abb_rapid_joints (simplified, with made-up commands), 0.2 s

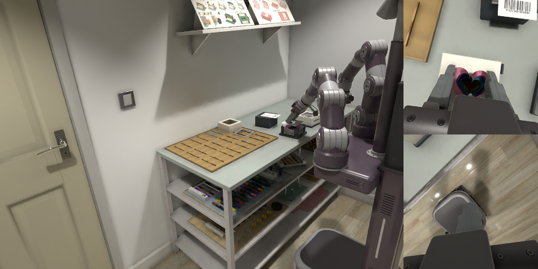R joints 42 -14 28 119 3 41 -16, 270 -373 914, 9 -5 -99, -48 -88 -1, 0. L joints -53 28 25 71 -43 43 84, 468 -178 896, 56 3 -83, 5 -100 0, 49. Torso joints 575. Base. Camera -349 1191 1445, 72 -58 -37, -65 -75 -8
T_ROB_R: MoveAbsJ [42.5,-13.9,28.4,118.9,2.6,40.8,-15.7], v10, fine, tool0;
T_ROB_R: g_MoveTo 0.0;
T_ROB_L: MoveAbsJ [-52.8,28.4,24.7,71.3,-42.8,43.0,84.4], v10, fine, tool0;
T_ROB_L: g_MoveTo 48.8;
Set_torso [575.3];
Set_base [0.0,0.0,0.0];

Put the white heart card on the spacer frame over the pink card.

T_ROB_L: MoveAbsJ [-53.5,30.1,24.6,69.9,-43.0,43.2,85.3], v60, fine, tool0;
T_ROB_L: g_MoveTo 50.5;
Set_base [0.2,-0.1,0.0];
